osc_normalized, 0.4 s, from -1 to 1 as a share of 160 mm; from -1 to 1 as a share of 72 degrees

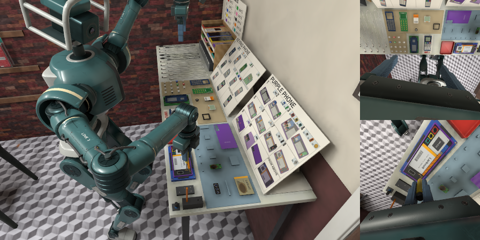R 438 -183 98, 0 0 -100, 46 89 0, 13. L 381 263 401, 0 0 -100, 0 -100 0, 110. Base. Camera 488 -760 776, -9 75 -65, 99 11 -2

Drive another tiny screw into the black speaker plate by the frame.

[-0.005, -0.002, -0.033, 0.000, -0.001, 0.033, 1.00, 0.000, 0.000, 0.000, 0.000, 0.000, 0.000, -1.00, 0.000, 0.000, 0.000]
